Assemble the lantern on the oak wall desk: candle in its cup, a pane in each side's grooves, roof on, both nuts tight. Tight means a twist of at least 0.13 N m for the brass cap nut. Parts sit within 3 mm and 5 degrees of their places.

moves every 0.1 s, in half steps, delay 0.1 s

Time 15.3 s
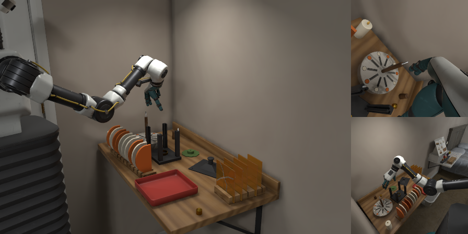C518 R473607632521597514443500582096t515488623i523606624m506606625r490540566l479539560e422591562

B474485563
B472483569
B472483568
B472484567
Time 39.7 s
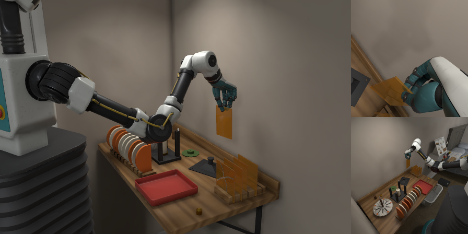C518 R547591563512599489565501576000t516542623i521557624m504554622r490540566l478539560e482593509

R439490552499462501500
R441492551499460501500
R442492550500460503500
R444492545501462501500
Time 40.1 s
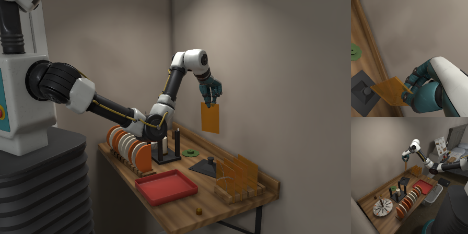C518 R534590575514599491541502591000t516542623i521557624m504554622r490540566l478539560e477595516

R444494545501462501500
R444494545499460501500
R444492548499460501500
R444494548499462501500
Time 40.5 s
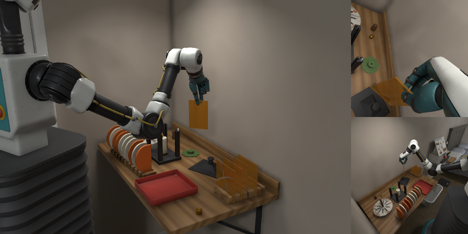C518 R523590585515599495513503599000t516542623i521557624m504554622r490540566l478539560e474594523

R442494550501462501500
R438494551500460503500
R435492554499460501500
R431494558500462500500
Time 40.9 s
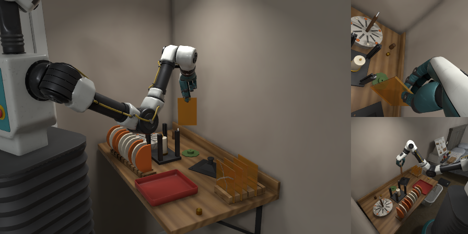C518 R512589596515599499485503599000t516542623i521557624m504554622r490540566l478539560e469592532

R425494566500462500500
R419496569499462501500
R416496572499466501500
R413498574500470500500
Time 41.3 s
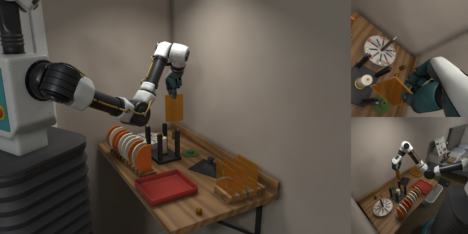C518 R495589611514599502455504589000t516542623i521557624m504554622r490540566l478539560e457587546

R415500573500474500500
R428508560500480500500
R444518545500484500500
R468522525
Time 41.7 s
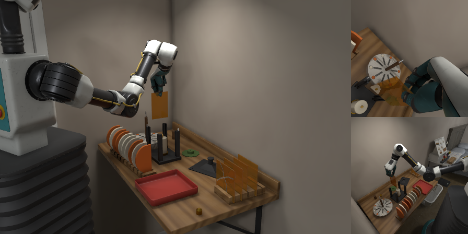C518 R480590624513599504441504581000t516542623i521557624m504554622r490540566l478539560e449582553

R488522508
R497514500
hold
hold
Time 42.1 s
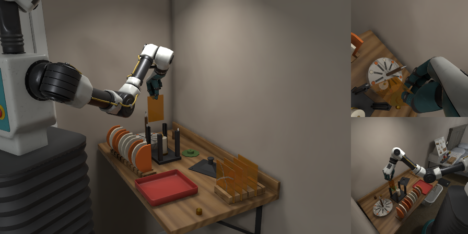C518 R476595627513599504439504579000t516542623i521557624m504554622r490540566l478539560e446583554

hold
R496498498
R496502498
R497506500501498499500
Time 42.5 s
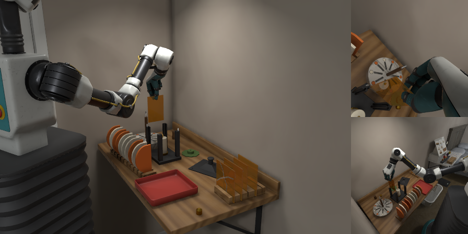C518 R476596627513599505439504579000t516542623i521557624m504554622r490540566l478539560e446584554

R497506500
R499508499
R497506497
R496506498
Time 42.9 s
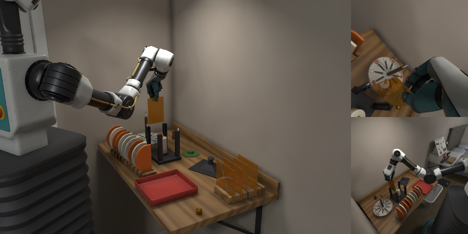C518 R476598627513599505438504578000t516542623i521557624m504554622r490540566l478539560e445585553

R497506500
R497506500
R497506500
R496504498
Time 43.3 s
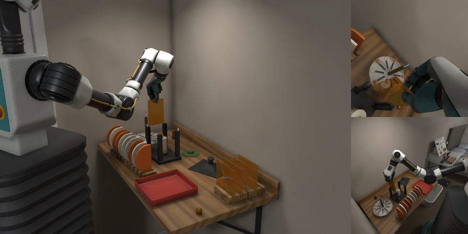C518 R476600628513599505438504578000t516542623i521557624m504554622r490540566l478539560e445586553

R496504498
R497504497
R499504499
R497502500
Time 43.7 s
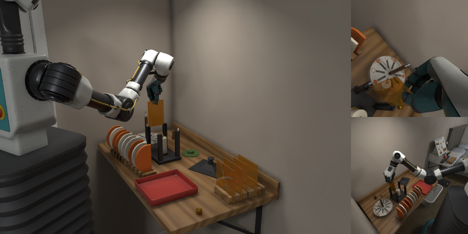C518 R476601627513599505438504578000t516542623i521557624m504554622r490540566l478539560e445587552

hold
R496498498
hold
hold
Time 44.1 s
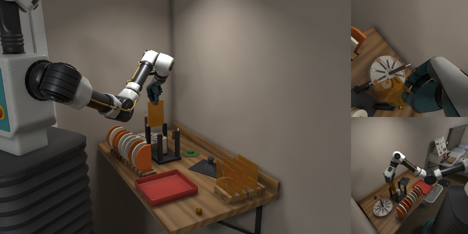C518 R476602627513599505438504578000t516542623i521557624m504554622r490540566l478539560e445587552

R497512500
R497532500
R497554500
R496566498
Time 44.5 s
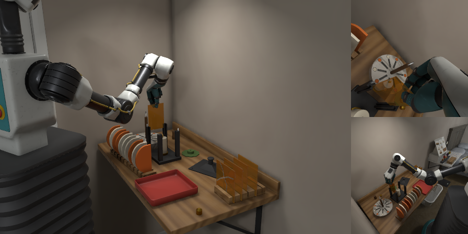C518 R476607627513599505438504578000t516542623i521557624m504554622r490540566l478539560e444589551

R497576497
R496574498
R497568500
R497558500
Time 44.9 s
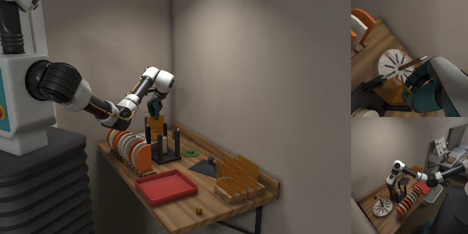C518 R476623627513599505438504578000t516542623i521557624m504554622r490540566l478539560e442595548

R499542499
R497524500
R496516498
R496512498
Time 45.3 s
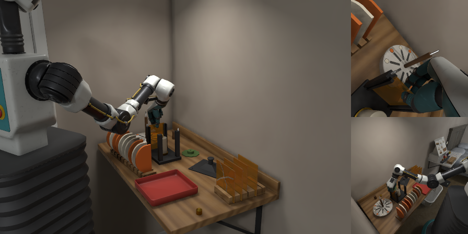C518 R477631627513599505438504578000t516542623i521557624m504554622r490540566l478539560e442598546

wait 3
Rt501507498i500496499m500497499
Rt499500500i500499500m500499500
Rt500498500i500502500m500502500
Rt500497500i500503500m500504500
Ri500503500m500503500
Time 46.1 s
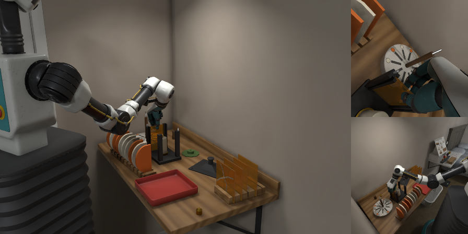C518 R476633627513599505438504578002t516540624i521557625m503555622r490540566l478539560e442598546

Rm500501500
Rt500495500i501500500m501501501
Rt499494500i501501500m502502502
Ri502501501m502503503
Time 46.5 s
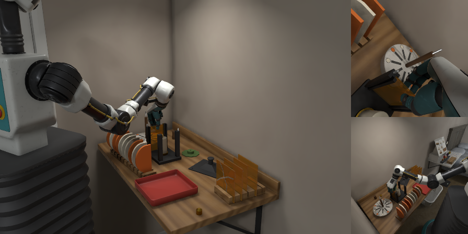C518 R476633627513599505438504578008t516536624i522560625m504558623r490540566l478539560e442598546

Rt499497501i501502501m502503502
R497486500
R497468500
R504452490501502499500m500501500
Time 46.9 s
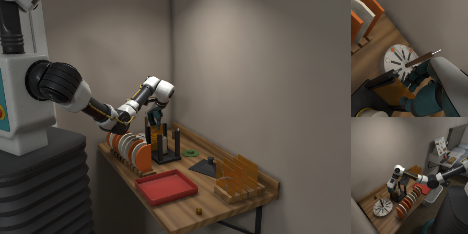C518 R476631627513599505438504578015t515532625i523562625m506561625r490540566l478539560e442598546

R519448474501508499500
R538454450506514497500
R557466426513520496500
R569478413518526496500
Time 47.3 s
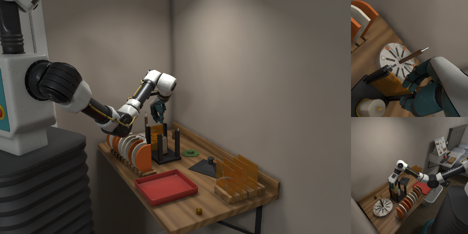C518 R482622621515598508444502583016t515532625i523562625m506562625r490540566l478539560e444600543

R572486410523530495500
R570490411526536495500
R572492410527542496500
R572492410528546498500
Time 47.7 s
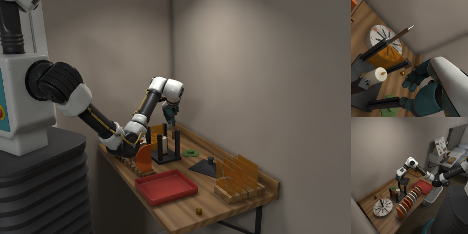C518 R498619602522595520465488593016t515532625i523562625m506562625r490540566l478539560e452612523

R569492413528550501500
R569492413527554505500
R571494413521558508500
R573494414517562509500
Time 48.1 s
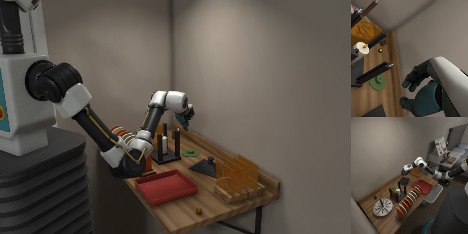C518 R515618582530591528506469595016t515532625i523562625m506562625r490540566l478539560e462617487

R571494415510564510500
R571496418501562510500
R574496418493562510500
R577498418481560509500
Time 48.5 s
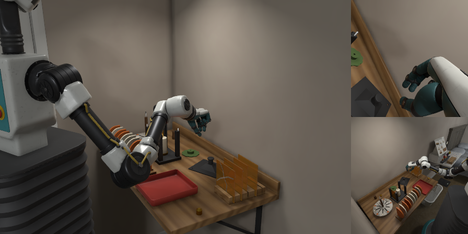C518 R529617566533592519543467584016t515532625i523562625m506562625r490540566l478539560e466614475

R576498420473556509500
R576500420469552511500
R577500418466548510500
R577502418467540509500
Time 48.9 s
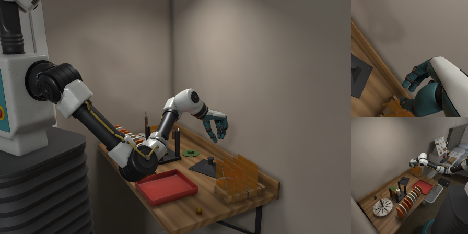C518 R545618548528596491574485565016t515532625i523562625m506562625r490540566l478539560e472610476

R576506417470534506500
R565516427477528505500
R548526443486520502500
R528532465493510501500
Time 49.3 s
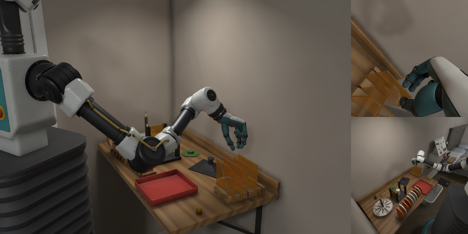C518 R559621532518593469588499548016t515532625i523562625m506562625r490540566l478539560e477604481

R509532483497504500500
R499522496
hold
hold
